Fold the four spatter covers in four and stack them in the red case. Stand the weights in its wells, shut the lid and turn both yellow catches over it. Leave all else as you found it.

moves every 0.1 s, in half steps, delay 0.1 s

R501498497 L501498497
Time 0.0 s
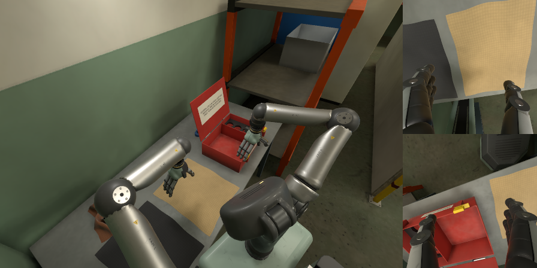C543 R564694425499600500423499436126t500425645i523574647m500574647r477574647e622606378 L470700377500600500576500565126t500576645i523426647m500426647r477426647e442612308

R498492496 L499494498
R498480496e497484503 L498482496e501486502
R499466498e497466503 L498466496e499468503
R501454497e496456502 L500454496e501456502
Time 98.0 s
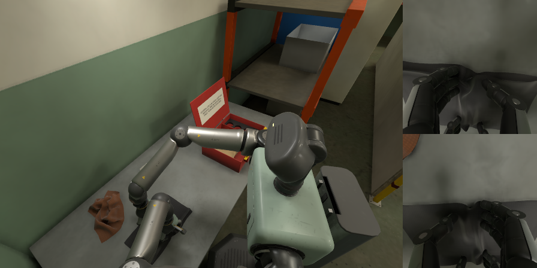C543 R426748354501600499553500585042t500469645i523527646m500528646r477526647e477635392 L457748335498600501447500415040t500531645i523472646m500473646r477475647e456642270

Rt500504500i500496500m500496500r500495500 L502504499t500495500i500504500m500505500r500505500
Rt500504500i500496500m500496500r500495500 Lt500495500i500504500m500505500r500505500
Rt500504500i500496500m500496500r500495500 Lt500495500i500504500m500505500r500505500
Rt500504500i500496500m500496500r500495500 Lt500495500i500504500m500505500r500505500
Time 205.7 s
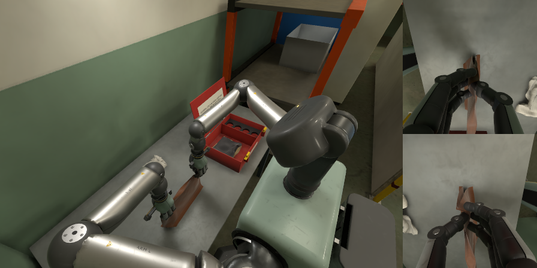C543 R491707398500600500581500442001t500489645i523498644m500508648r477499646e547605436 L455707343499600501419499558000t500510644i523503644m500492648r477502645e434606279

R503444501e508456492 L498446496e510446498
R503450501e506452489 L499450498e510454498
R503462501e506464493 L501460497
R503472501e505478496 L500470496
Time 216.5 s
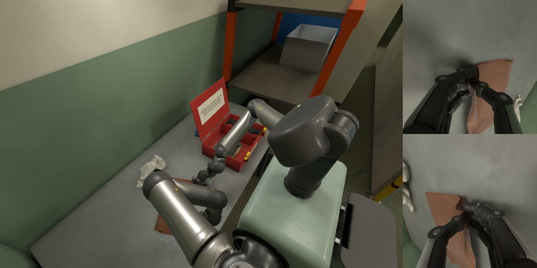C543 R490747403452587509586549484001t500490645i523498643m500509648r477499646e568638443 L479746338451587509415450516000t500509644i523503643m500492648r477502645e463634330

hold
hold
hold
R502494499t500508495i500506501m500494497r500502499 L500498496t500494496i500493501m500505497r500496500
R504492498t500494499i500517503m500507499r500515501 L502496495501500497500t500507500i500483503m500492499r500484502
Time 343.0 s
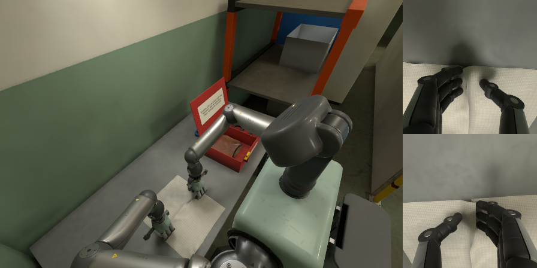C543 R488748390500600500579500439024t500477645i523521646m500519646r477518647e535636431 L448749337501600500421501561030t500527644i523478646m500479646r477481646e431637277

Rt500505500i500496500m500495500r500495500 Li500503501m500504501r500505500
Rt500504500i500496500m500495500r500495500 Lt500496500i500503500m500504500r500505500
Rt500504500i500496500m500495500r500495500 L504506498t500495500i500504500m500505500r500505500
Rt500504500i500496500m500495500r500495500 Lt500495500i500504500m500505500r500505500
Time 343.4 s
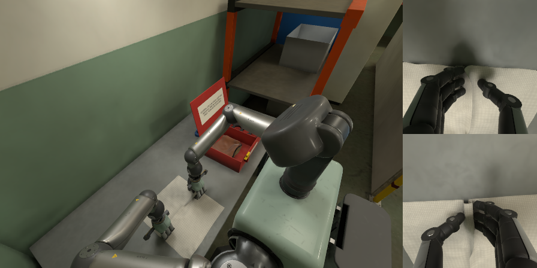C543 R488748390500600500579500439013t500483645i523515646m500513646r477512647e535636430 L448748337501600500421501561022t500523645i523482646m500484647r477487646e431637277

Rt500504500i500496500m500495500r500495500 Li500504500m500505500r500505500
Rt500504500i500496500m500495500r500495500 L503504497t500496500i500504500m500505500r500505500
R504504500t500499500i500496501m500499500r500495500 Lt500496500i500504500m500505500r500505500
Ri500496501r500495500 L501506497t500496500i500504500m500505500r500505500
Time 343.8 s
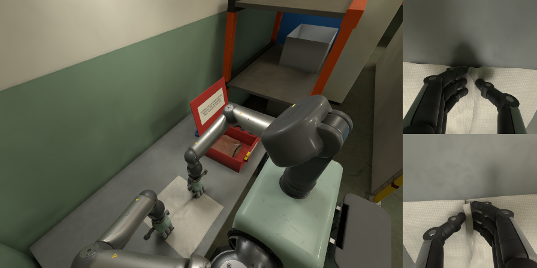C543 R488748390500600500579500439010t500484645i523511646m500512647r477507647e535636431 L448748337501600499421501561013t500519645i523487646m500488647r477492647e431637277

Ri500496501r500494500 Lt500495500i500504500m500505500r500505500
R502506499i500495500 Lt500501500i500504500m500501500r500505500
Ri500495500 Lt500501500i500504501m500499500r500504500
Ri500495500 Li500504501
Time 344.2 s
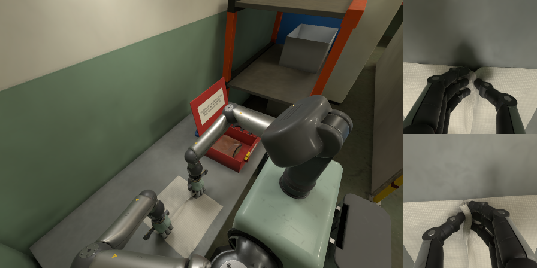C543 R488748390500600500579499439011t500482645i523506647m500511647r477502647e535636431 L448748337501600500421501561009t500517645i523491646m500491647r477497647e431637277

Ri500497500 L501504497i500504500
Rt500506498i500498499m500497499r500497498 Li500505500
Rt500511496i500496498m500494498r500494497 Li500505500
Rt500516494i500494497m500491497r500492496 Li500505500
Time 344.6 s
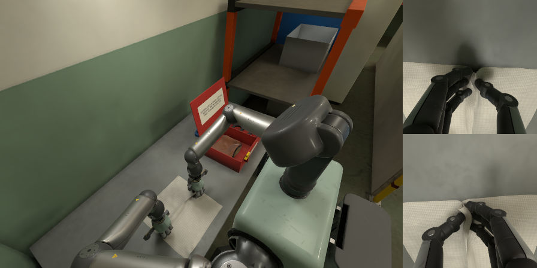C543 R488748390500600500579499439010t500483645i523502646m500511647r477500646e535636430 L448748337501600499421501561010t500518645i523496647m500490646r477499647e431637277

Rt500514494 Lt500496499i500501499m500502499r500503499
Lt500490496i500503498m500505498r500506497
Rt500510496 Lt500485494i500505497m500508497r500508496
hold
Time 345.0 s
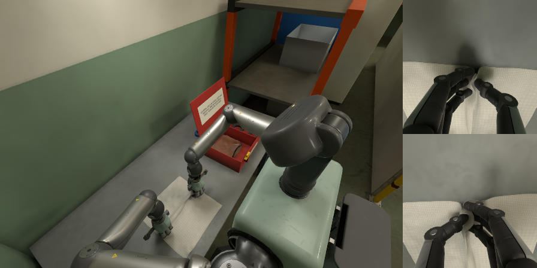C543 R488749390500600499579499439002t500489643i523497644m500509646r477497645e535636430 L448749337501600499421501561005t500514643i523499645m500492646r477502646e431637277

hold
Lm500506498
Ri500499499m500493497
Rt500511495i500498499m500492497r500495498 Lt500490496i500503498m500507498r500505498
R504500500 Lt500489495
R504498500m500491497 L502498499i500504498r500505497
R503498501t500511495r500495498
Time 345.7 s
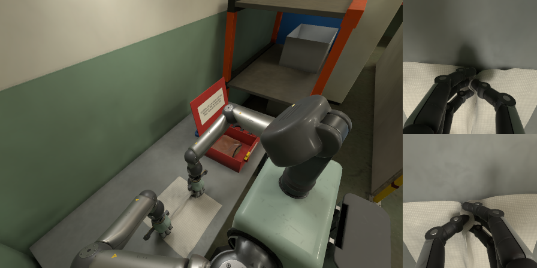C543 R488748390500600499579499439002t500490643i523495643m500509646r477496645e535636431 L448748337501600499421501561001t500511643i523502644m500493646r477504645e431637277

R503496501 L502496499m500508497
Ri500499500 Lt500489495
hold
R502498499t500511495
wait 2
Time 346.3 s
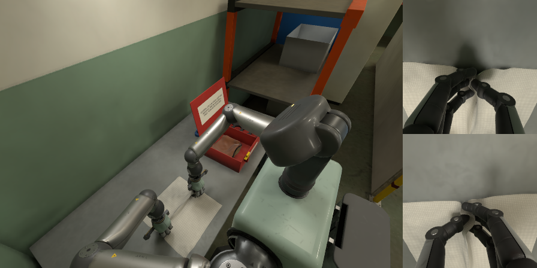C543 R488748390500600499579499439001t500491643i523495643m500509646r477496645e535636431 L448748337501600499421501561001t500511643i523502644m500493646r477504644e431637277

hold
R502490499 L501490497
R503480501 L503480497
R503470501m500490496 L501468497
R502462499 L501460497
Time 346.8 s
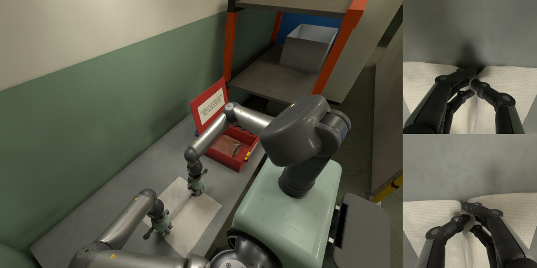C543 R488744390500600499579499439001t500491643i523495643m500510647r477496645e536633432 L448744337501600499421501561001t500511643i523503644m500493646r477504644e430635276

R502456499 L502456499
R502452499 L501454497
R501452502 L500452500
R501454502 L502452499
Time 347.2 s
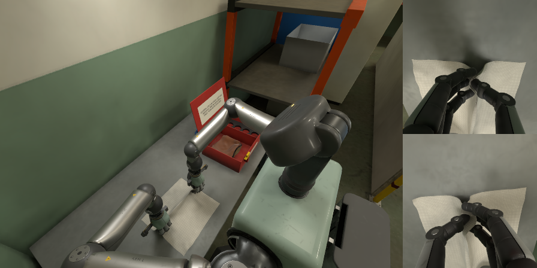C543 R488734390500600499579499439001t500491642i523495643m500510646r477496645e537628433 L448735337501600499421501561001t500511643i523503644m500493646r477504644e429630275

R497452503 L499450498
R495454504502498499500 L499452498
R493454505502496499500e497464499 L500454500501496502500e499470503
R490454507500494500500 L498456501501494502500e498456505
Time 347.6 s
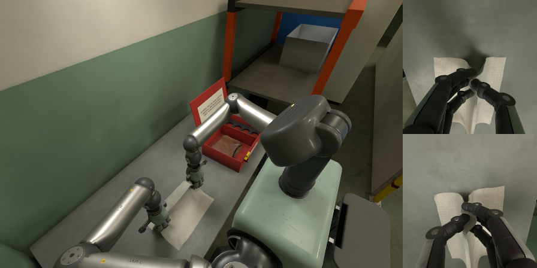C543 R487724391500600500580500440001t500491642i523495643m500510646r477496645e537621434 L448724337500600500420500560001t500511643i523503644m500493646r477504644e429624273

R488456507500494500500 L497456499500494500500
R489456509500494500500 L498456501500494500500e500458500
R487456510500494500500e497462497 L498456501500494500500e504454505
R485456511500494500500i500499500e494452492 L498456501498494501500e502454506
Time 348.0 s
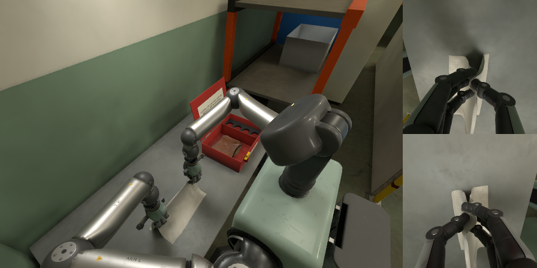C543 R483715393500600499583500444001t500491642i523495643m500510646r477496645e537614434 L447715338500600500417500556001t500511643i523503644m500493646r477504644e429613273

R485456511502494499500e494454492 L497456499498494501500e503458503
R485456511502494499500e493456490 L496456500500494500500e506456499
R483460512500494500500e495454487 L496458502500492500500e507458501
R481462512501494502500e495462489 L496460502500492500500e507466501
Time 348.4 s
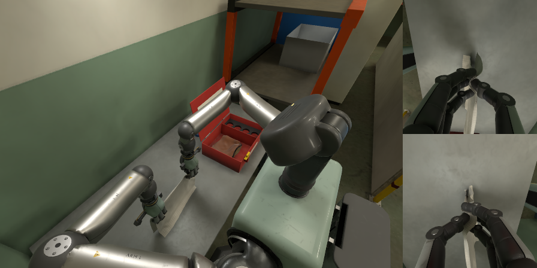C543 R479706396500600500586500448001t500491642i523494643m500510646r477496645e536603431 L446706338500600500415500552001t500511643i523503644m500493646r477504644e430604273

R478464514501494502500 L494466502501492502500
R476470515500492500500m500489496 L493472503501492502500
R469476515500490500500 L492476506500490500500
R466482517501488502500 L490480507501488502500e505480507
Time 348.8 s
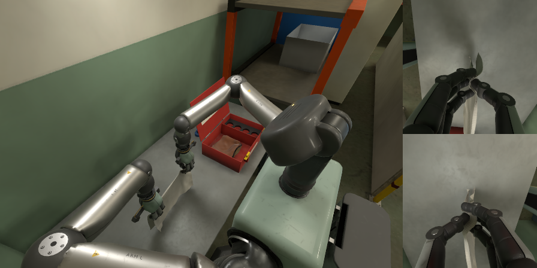C543 R473699399499600500589500454001t500491642i523494643m500509647r477496645e535599429 L444699339499600500411499546001t500511643i523503644m500493646r477504644e431600272

R462484518502488504500 L488482507501486502500e508472509
R462486518502488504500 L490484507501486502500e507482512
R462486518501488502500t500511495 L488486507501488502500e504492509
R460486517501486502500 L488488507501488502500
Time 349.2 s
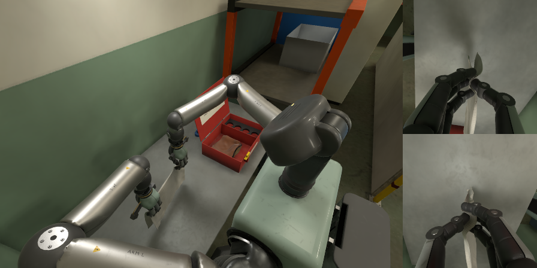C543 R464696403498600500593502463001t500491642i523494643m500509647r477496645e531597426 L441696341498600501407498537001t500511643i523503644m500492646r477504644e432595274

R460488517501486502500 L488490507501486502500
R462488518501488502500 L489488509501486502500
R460488519502488504500 L489488509502488504500
R462490518502488504500 L488488507502488504500
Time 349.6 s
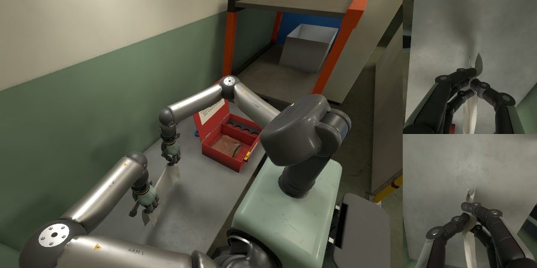C543 R455694408496600501596504472001t500491643i523494643m500509647r477496645e527597422 L438694343496600501404496528001t500511642i523503644m500492646r477504644e432595275

R464490518501488502500 L490488507501488502500
R468490516501490502500 L490490507501488502500
R474492511501492502500 L492492506501490502500
R481492510501494502500 L495492504501494502500
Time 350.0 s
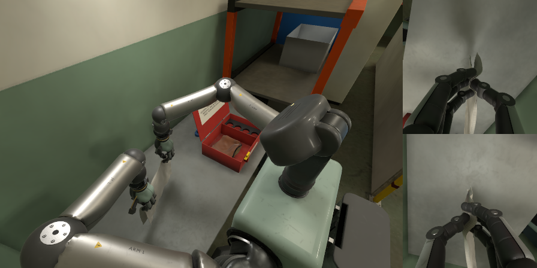C543 R447692411495600501598505480001t500491643i523494643m500509647r477496645e522597417 L435692345495600501402495520001t500511642i523503644m500492646r477504644e433594276

R492494506
hold
hold
hold
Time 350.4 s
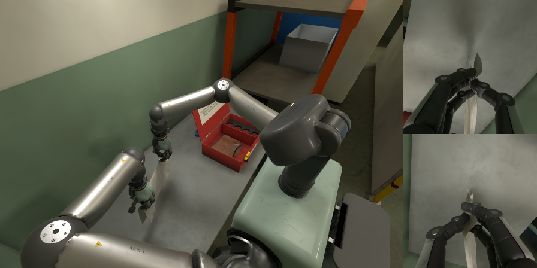C543 R446691412495600501598505482001t500491643i523494643m500509647r477496645e521597416 L435692345495600501402494519001t500511642i523503644m500492646r477504644e433594276

hold
hold
hold
hold
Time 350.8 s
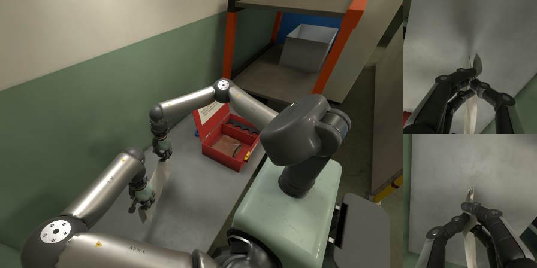C543 R446691412495600501598505482001t500491643i523494643m500509647r477496645e521597416 L435692345495600501402494519001t500511642i523503644m500492646r477504644e433594276

hold
hold
hold
hold
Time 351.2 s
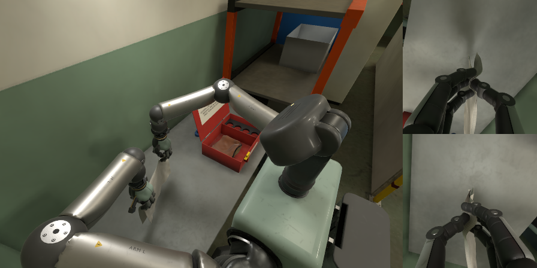C543 R446691412495600501598505482001t500491643i523494643m500509647r477496645e521597416 L435692345495600501402494519001t500511642i523503644m500492646r477504644e433594276

hold
hold
hold
hold
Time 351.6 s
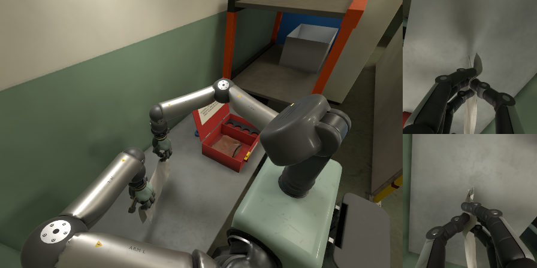C543 R446691412495600501598505482001t500491643i523494643m500509647r477496645e521597416 L435692345495600501402494519001t500511642i523503644m500492646r477504644e433594276

hold
hold
hold
hold
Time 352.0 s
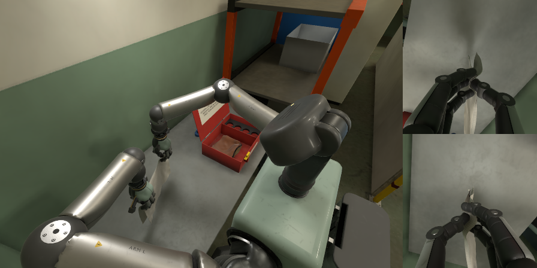C543 R446691412495600501598505482001t500491643i523494643m500509647r477496645e521597416 L435692345495600501402494519001t500511642i523503644m500492646r477504644e433594276

hold
hold
hold
hold
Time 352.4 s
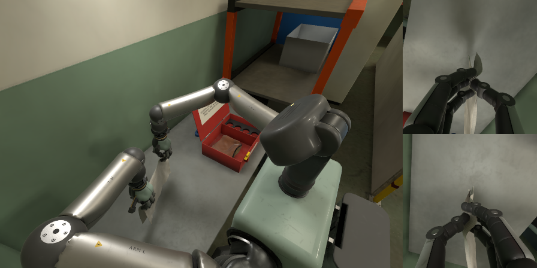C543 R446691412495600501598505482001t500491643i523494643m500509647r477496645e521597416 L435692345495600501402494519001t500511642i523503644m500492646r477504644e433594276

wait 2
R503508501502500504500 L499508498499500503500
R500518500502500506500 L497516499500500504500
R496528502502502506500 L496526502501500506500
R495534504501502508500 L496534502501500508500
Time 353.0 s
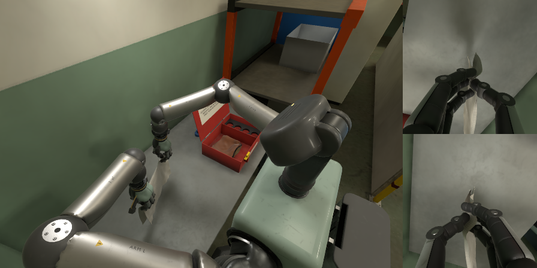C543 R445694412492600502598508482001t500491643i523494643m500509647r477496645e521599417 L434694346492600501402492519001t500511642i523503644m500492646r477504644e432596277

R501538502502500510500 L499538498502500510500
R508538499503500512500 L506538498502500510500
R518534497503500512500 L518536497502500510500
R529534496500500511500 L528536495502500510500e500516520
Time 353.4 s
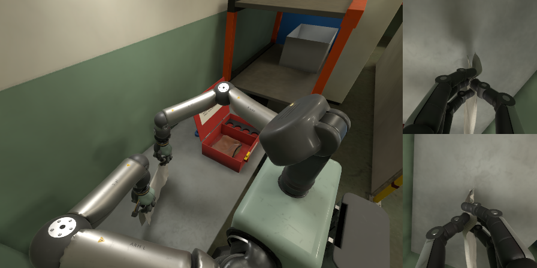C543 R445703412485599504597515482001t500491643i523494643m500509647r477496645e525603422 L434702346486599502403485518001t500511642i523503644m500492646r477504644e432600280

R534532494500500511500 L534532492502500510500e500514522
R538532492502502510500 L537534491502500510500e501516523
R536530493502502510500 L537532491502500510500
R536530493500500511500e527514523 L537534491502500510500
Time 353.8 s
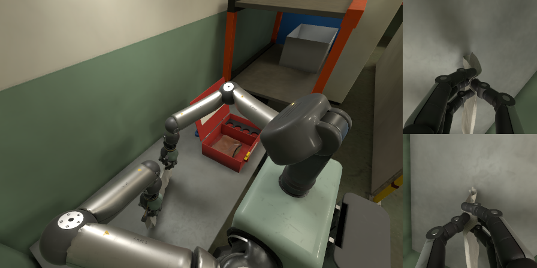C543 R451710411478597505596522482001t500491643i523494643m500509647r477496645e532607429 L440710345478598504404478518001t500511642i523503644m500492646r477504644e432603285

R536530493500500511500 L535532491501500508500
R538532492502500510500 L537532491501500508500
R536532493501500508500 L537532491502500510500
R536530493501500508500 L537532491502500510500
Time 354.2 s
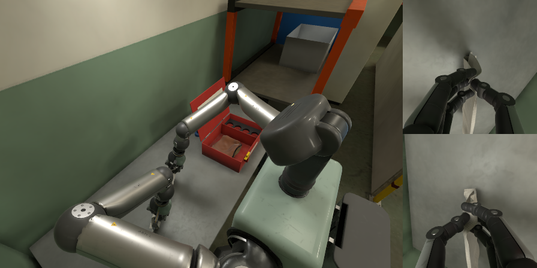C543 R459717409471596506594529483001t500491643i523494643m500509647r477496645e538610434 L448717343472596505406471518001t500511642i523503644m500492646r477504644e433608292

R536530493502500510500 L535532491501500508500
R536532493502500510500 L535532491502500510500
R534530494500500511500 L535532491502500510500
R534530494500502511500 L535532491501500508500
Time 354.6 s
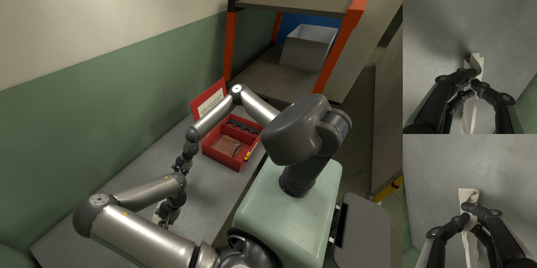C543 R466724408465593507592536484001t500491643i523494643m500509647r477496645e544615438 L455724342465593506408464518001t500511642i523503644m500492646r477504644e437614301

R536530493502502510500 L535532491501500508500e524528551
R535532491501500508500e529534516 L537532489502500510500e532520560
R534532492501500508500e538546517 L535532490502500510500e540514563
R532532493501500508500e522530510 L535532491501498508500e538522553
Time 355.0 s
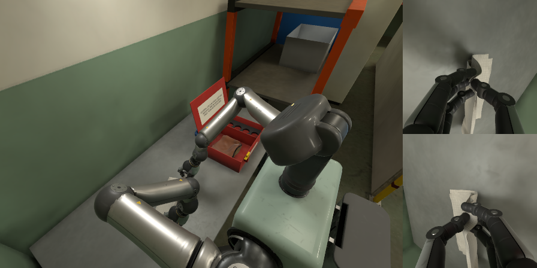C543 R472731407459591508590541483001t500491643i523494643m500509647r477496645e549620440 L461730341459591507411459517001t500511642i523503644m500492646r477504644e441618310

R533532495502500510500e535536511 L535532491501498506500e535534546
R532530493502500510500e549550512 L533534490501500508500e542532552
R534530492501502508500e552552510 L535534490501500508500e554524560
R534530492501500508500e544542507 L535532490501500508500e552528550
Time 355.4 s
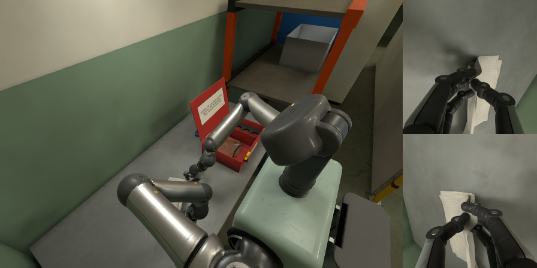C543 R480739406453588509586548484000t500491643i523494643m500509647r477496645e560631443 L469739339453588508414452517001t500511642i523503644m500492646r477504644e454625326

R534528494501500506500e541536504 L533528490e537532530
R530524494e540536502 L530524489
R521516493 L524518490
R516510496 L518512492
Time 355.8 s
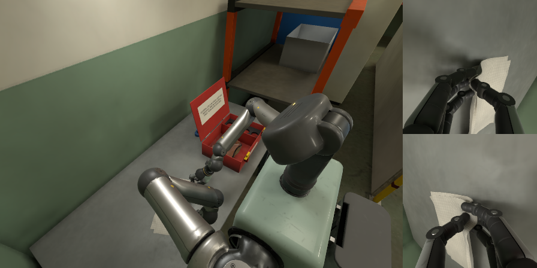C543 R487745405451586510585550484000t500491643i523494643m500509647r477496645e568638444 L476745338451587509415450516001t500511642i523503644m500492646r477504644e461632331

R510506498
L505502496
hold
hold
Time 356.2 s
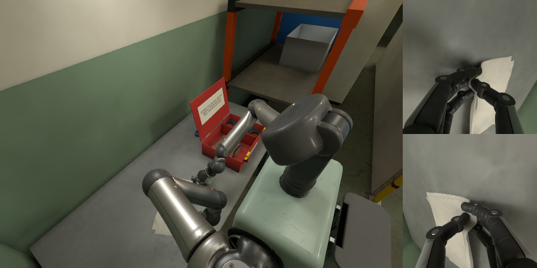C543 R489747404451586510585550484000t500491643i523494643m500509647r477496645e569639444 L478746338451587509415450516001t500511642i523503644m500492646r477504644e462633332

hold
R499496498 L500496496i500502499m500508497r500504498
Rt500504498i500507502m500496498r500503500 Lt500496498i500495501m500502499r500496501
R499494498499500498500t500492501i500516503m500507500r500518502 L500496496501500497500t500507501i500483502m500491500r500484502
R499492498t500483502i500529503m500515500r500524501 L500496496t500515503i500474503m500484501r500479502
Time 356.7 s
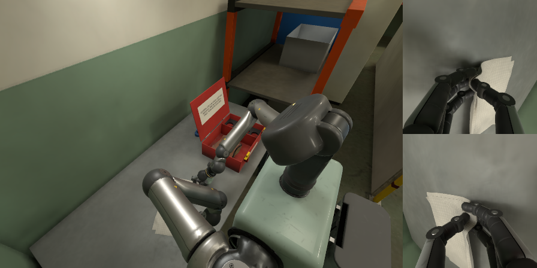C543 R489746404451587509585550484002t500491643i523499644m500510646r477500645e568638444 L478746337451587509415450516002t500511642i523499644m500491646r477500645e462633332

R499492498499500498500t500481502m500516500r500521500 L501494497501500497500t500517503i500477502m500483501r500475502
R501494497t500486502i500518501r500517500 Lt500513502i500484501r500483501
R502494495499500498500t500493501i500509501m500505500 L501494497t500507500m500494500r500489500
R502494495 L501494497501498497500i500497500r500495500
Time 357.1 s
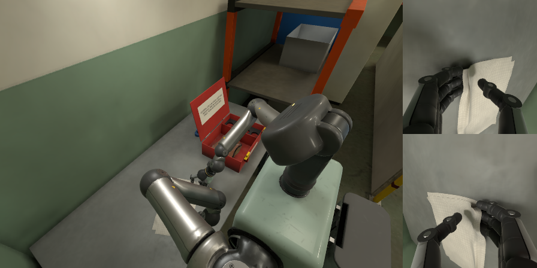C543 R489745404452587509586549484033t500474645i523523646m500525647r477523646e568638444 L478745337452587509414451516034t500526645i523476647m500475647r477478647e461632331

R500494496499500498500 Lt500501500
R500494496500500496500i500501500 L500496496499500498500
R500494496
L501496497
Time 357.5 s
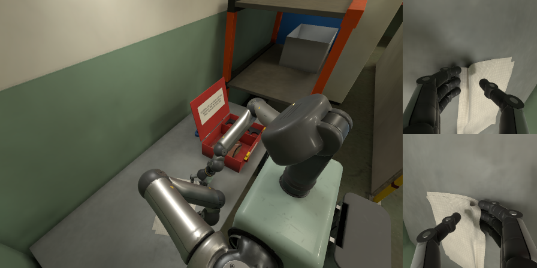C543 R489744404454588509587547484034t500473645i523525647m500525647r477525646e567637444 L478744337454588509413453516035t500527645i523475647m500474647r477475647e459631330

hold
L501498497502500499500
hold
hold
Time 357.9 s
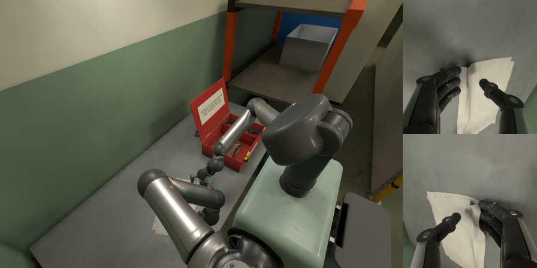C543 R489744404454588509587547484034t500473645i523525647m500525647r477525646e567637444 L478744337454588509413453516035t500527645i523475647m500474647r477475647e459631330

R501498497
hold
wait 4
R505498496499500494500 L505500496498500494500
R511500495496500486500 L511502495496500486500
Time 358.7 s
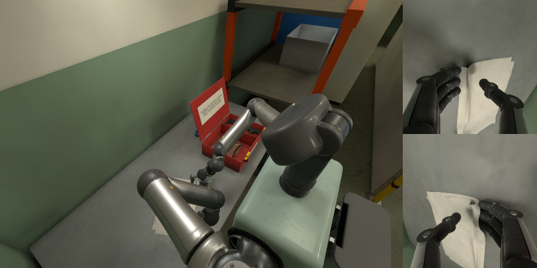C543 R489744404455589509587546484034t500473645i523525647m500525647r477525646e567636444 L478744337454589509413454516035t500527645i523475647m500474647r477475647e458630329

R516500496496500480500 L515502494496500480500
R522502495495500474500 L521502493495500474500
R525504493496500469500 L525502493494502470500e443498437
R525500493497500468500 L527498497495502467500e445510426
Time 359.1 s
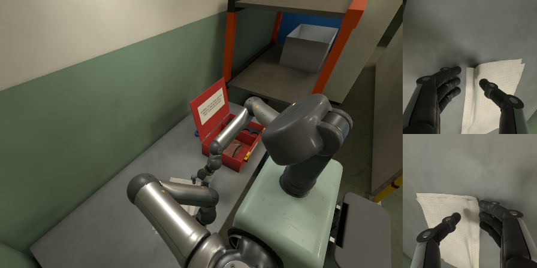C543 R494745403469595505593531482034t500473645i523525647m500525647r477525646e560634443 L482745336469595505406469517035t500527645i523475647m500474647r477475647e449629319

R524488494496500471500 L524488496496500471500e456502436
R521476493495500474500 L519478494496500476500
R516466496498504479500 L508466499496504480500
R508460492498508486500 L494458502496508486500
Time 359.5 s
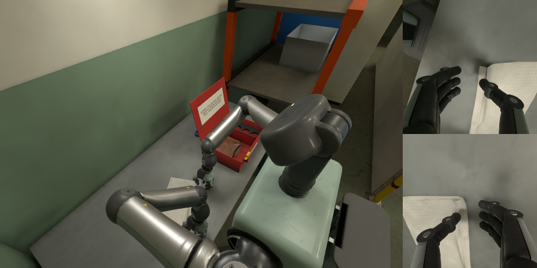C543 R499742401489599502598511481034t500473645i523525647m500525647r477525646e553630441 L487742335489599502402489519035t500527645i523475647m500474647r477475647e440626308

R499462487499512492500 L475462508499514492500
R492466486498518496500 L460468513498518496500
R488470483498520496500 L454472515499520498500
R489472485498520496500 L454472515499520498500
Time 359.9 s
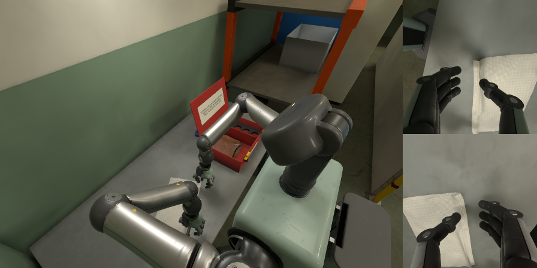C543 R498734399494600501595506470034t500473645i523525647m500525647r477525646e550626440 L481735338495600501405495530035t500527645i523475647m500474647r477475647e436619301

R489470485498520496500 L452470514498520496500
R491470484501520497500 L453470513498520496500
R490470482501520497500 L454472515499520498500e493464479
R489472485498520496500 L454472515499520498500
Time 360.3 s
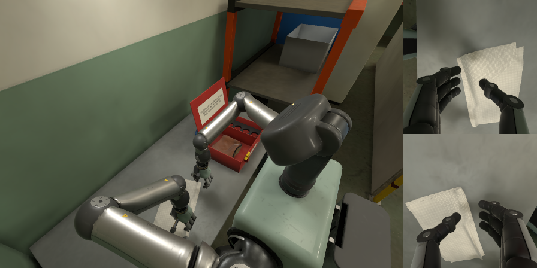C543 R495728396497600501590503456034t500473645i523525647m500525647r477525646e546624439 L471728342498600501410498544035t500527645i523475647m500474647r477475647e434611295

R490472487498520496500 L452472516499520498500
R490472487499520498500 L455472517499520498500
R491472484499522498500e479476492 L456472519499522498500
R492476482499522498500e475466487 L461476521499522498500e500490496
